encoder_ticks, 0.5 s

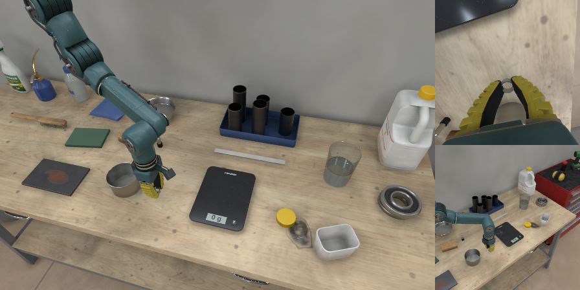R joints 23 -11 24 61 0 -73 -23, 263 -175 43, 1 0 -100, 0 -100 0, 18. Torso joints 633. Base. Camera 645 -653 824, -23 66 -72, 96 28 -5
2305,1925,2315,2738,2047,1218,1792,18,633,0,0,2048

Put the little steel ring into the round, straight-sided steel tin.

2349,1700,2413,2965,2048,1116,1747,14,633,0,0,2048
